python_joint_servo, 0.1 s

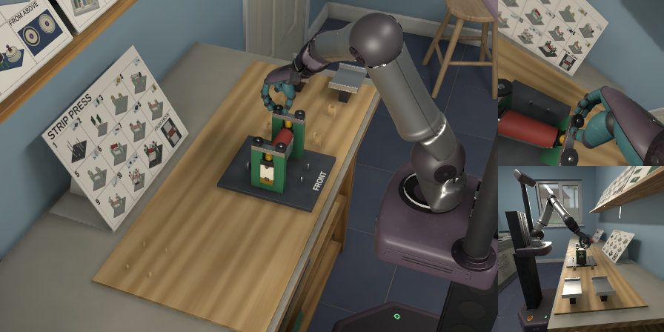R joints -28 30 -68 116 -101 -40 100, 490 -166 174, 0 0 -100, 99 -14 0, 24, tips 15 27 124, 24 65 125, 7 66 125, -10 43 56, -22 41 51. Torso joints 654. Base. Camera 15 1202 1237, 28 -70 -66, -93 -38 0
arm.servo_j([-0.481, 0.521, -1.184, 2.021, -1.771, -0.697, 1.743])
arm.gripper.move(0.024)
arm.move_thumb(0.015, 0.027, 0.124)
arm.move_index(0.024, 0.065, 0.125)
arm.move_middle(0.007, 0.066, 0.125)
arm.move_ring(-0.010, 0.043, 0.056)
arm.move_little(-0.022, 0.041, 0.051)
torso.move(0.654)
base.move(0.000, 0.000, 0.000)

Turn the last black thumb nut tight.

arm.servo_j([-0.483, 0.522, -1.185, 2.018, -1.775, -0.697, 1.743])
arm.gripper.move(0.037)
arm.move_thumb(0.015, 0.020, 0.124)
arm.move_index(0.024, 0.072, 0.125)
arm.move_middle(0.007, 0.072, 0.125)
arm.move_ring(-0.010, 0.041, 0.060)
arm.move_little(-0.022, 0.041, 0.054)
